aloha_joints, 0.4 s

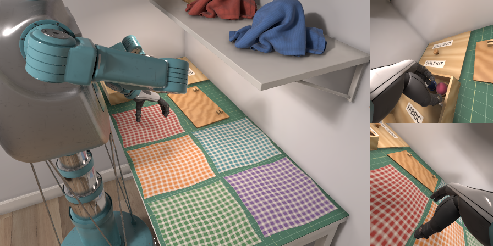R joints 70 0 -118 108 27 -94 125, 314 36 903, 0 0 -100, 100 -5 0, 89, tips 15 -6 124, 21 98 125, 4 99 125. L joints 3 12 2 108 -16 -85 51, 414 378 889, 0 0 -100, -60 -80 0, 39, tips 15 -20 125, 22 -74 125, 4 -74 125. Torso joints 421. Base. Camera 53 -920 1587, 31 74 -59, 91 -41 -4
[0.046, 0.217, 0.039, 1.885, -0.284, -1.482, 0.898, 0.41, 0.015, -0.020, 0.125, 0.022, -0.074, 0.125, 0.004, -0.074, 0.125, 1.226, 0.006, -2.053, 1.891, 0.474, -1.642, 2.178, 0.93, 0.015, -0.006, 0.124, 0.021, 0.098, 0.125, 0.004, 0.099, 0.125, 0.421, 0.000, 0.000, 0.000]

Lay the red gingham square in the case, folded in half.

[-0.064, 0.255, -0.012, 2.010, -0.199, -1.417, 0.787, 0.42, 0.015, -0.019, 0.125, 0.022, -0.074, 0.125, 0.004, -0.074, 0.125, 1.206, 0.002, -2.067, 1.867, 0.455, -1.627, 2.180, 0.54, 0.015, 0.017, 0.124, 0.021, 0.079, 0.126, 0.004, 0.080, 0.125, 0.421, 0.000, 0.000, 0.000]
